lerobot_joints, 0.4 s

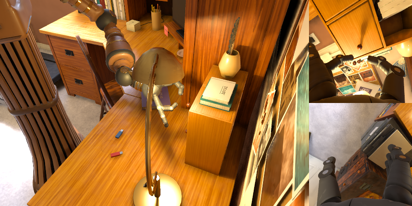R joints 53 0 61 0 -114 -90, 699 -237 354, 0 0 -100, 0 100 0, 126, tips 0 -75 145, 23 74 147, 0 74 147, -23 74 147. L joints -18 43 96 -47 -48 -21, 512 639 269, 70 69 -17, -55 68 49, 31, tips 0 25 129, 23 -103 129, 0 -23 131, -23 -103 129. Torso joints 917. Camera 1078 364 816, -71 22 -67, 33 94 -4
{"right_j1.pos": 52.7, "right_j2.pos": 0.0, "right_j3.pos": 61.4, "right_j4.pos": 0.0, "right_j5.pos": -114.1, "right_j6.pos": -90.0, "right_grip.pos": 100, "right_thumb_x.pos": 0.0, "right_thumb_y.pos": -75.3, "right_thumb_z.pos": 145.1, "right_index_x.pos": 23.0, "right_index_y.pos": 73.6, "right_index_z.pos": 146.7, "right_middle_x.pos": 0.0, "right_middle_y.pos": 73.6, "right_middle_z.pos": 146.7, "right_ring_x.pos": -23.0, "right_ring_y.pos": 73.6, "right_ring_z.pos": 146.7, "left_j1.pos": -17.6, "left_j2.pos": 42.9, "left_j3.pos": 96.2, "left_j4.pos": -46.5, "left_j5.pos": -48.2, "left_j6.pos": -21.0, "left_grip.pos": 24, "left_thumb_x.pos": 0.0, "left_thumb_y.pos": 25.1, "left_thumb_z.pos": 129.1, "left_index_x.pos": 23.0, "left_index_y.pos": -102.7, "left_index_z.pos": 129.1, "left_middle_x.pos": 0.0, "left_middle_y.pos": -23.3, "left_middle_z.pos": 130.7, "left_ring_x.pos": -23.0, "left_ring_y.pos": -102.7, "left_ring_z.pos": 129.1, "t1.pos": 916.7}

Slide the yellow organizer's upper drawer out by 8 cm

{"right_j1.pos": 52.8, "right_j2.pos": 0.0, "right_j3.pos": 61.2, "right_j4.pos": 0.0, "right_j5.pos": -114.1, "right_j6.pos": -90.0, "right_grip.pos": 100, "right_thumb_x.pos": 0.0, "right_thumb_y.pos": -75.3, "right_thumb_z.pos": 145.1, "right_index_x.pos": 23.0, "right_index_y.pos": 73.6, "right_index_z.pos": 146.8, "right_middle_x.pos": 0.0, "right_middle_y.pos": 73.6, "right_middle_z.pos": 146.8, "right_ring_x.pos": -23.0, "right_ring_y.pos": 73.6, "right_ring_z.pos": 146.8, "left_j1.pos": -15.5, "left_j2.pos": 42.2, "left_j3.pos": 93.1, "left_j4.pos": -47.2, "left_j5.pos": -46.1, "left_j6.pos": -21.0, "left_grip.pos": 24, "left_thumb_x.pos": 0.0, "left_thumb_y.pos": 24.9, "left_thumb_z.pos": 129.1, "left_index_x.pos": 23.0, "left_index_y.pos": -102.2, "left_index_z.pos": 128.6, "left_middle_x.pos": 0.0, "left_middle_y.pos": -23.4, "left_middle_z.pos": 130.6, "left_ring_x.pos": -23.0, "left_ring_y.pos": -102.2, "left_ring_z.pos": 128.6, "t1.pos": 916.7}
